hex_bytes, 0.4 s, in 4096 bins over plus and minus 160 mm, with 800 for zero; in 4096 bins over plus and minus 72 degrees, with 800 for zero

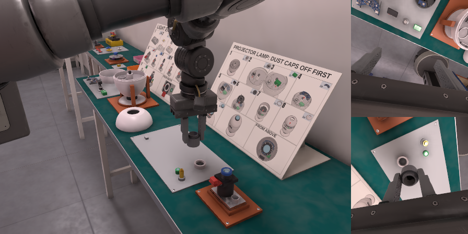R 38 395 676, 0 100 0, -95 0 -32, 34. L -378 263 1229, 0 100 0, 63 0 -78, 110. Camera 1315, -1 45 90, 100 2 0

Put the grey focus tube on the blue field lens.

D3A7876E38057F94C7C86800800800800800800000
